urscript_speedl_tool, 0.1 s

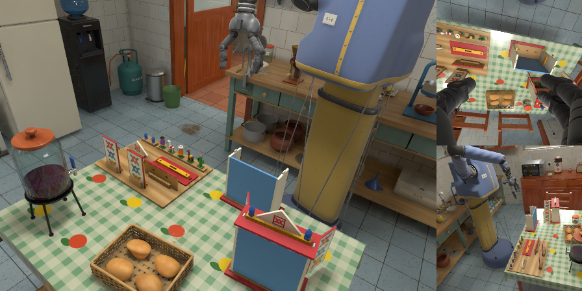R 97 350 1076, -5 97 -24, 87 -8 -48, 104, tips 0 -67 177, 15 60 178, -15 60 178. Base. Camera 880, 3 55 84, 100 -6 0

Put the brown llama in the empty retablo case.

speedl(in_tool([0.057, 0.172, 0.186, -0.15, -0.18, -0.41]), a=5)
rq_move(81)
set_thumb([0.000, 0.000, 0.000])
set_index([0.000, 0.028, 0.000])
set_middle([0.000, 0.028, 0.000])
set_base([0.000, 0.000, 0.00])
